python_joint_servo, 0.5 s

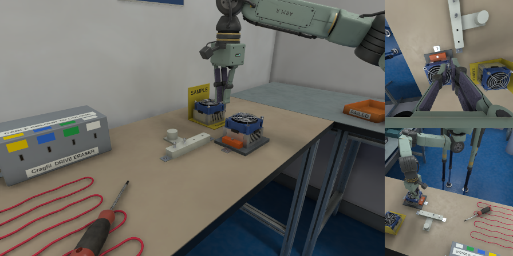R joints 56 105 -77 90 -74 102 -46, 748 -81 951, 0 1 -100, 99 -11 0, 9. Torso joints 590. Base. Camera 314 400 1128, 71 -59 -40, -64 -77 1
arm.servo_j([0.975, 1.839, -1.349, 1.564, -1.294, 1.782, -0.811])
arm.gripper.move(0.009)
torso.move(0.590)
base.move(0.000, 0.000, 0.000)

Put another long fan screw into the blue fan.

arm.servo_j([0.999, 1.845, -1.372, 1.584, -1.291, 1.759, -0.900])
arm.gripper.move(0.006)
